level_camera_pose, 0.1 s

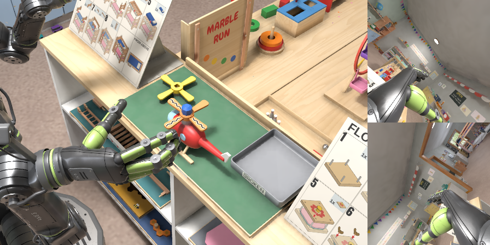R -60 521 484, 67 -17 72, 71 -11 -70, 96, tips 15 -12 123, 21 106 124, 4 106 125, -13 107 122, -28 104 102. L -160 563 1008, 89 -17 -41, -37 25 -90, 96, tips 15 12 123, 21 -106 124, 4 -106 125, -13 -107 122, -28 -104 102. Base. Camera 994, 0 73 68, 100 0 0
R485630371567483572571489430096t500500500i500500500m500500500r500500500l500500500 L460641502589483459463525410096t500500500i500500500m500500500r500500500l500500500 B500500500

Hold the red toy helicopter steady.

L460640502589483459463525410096 B500499500
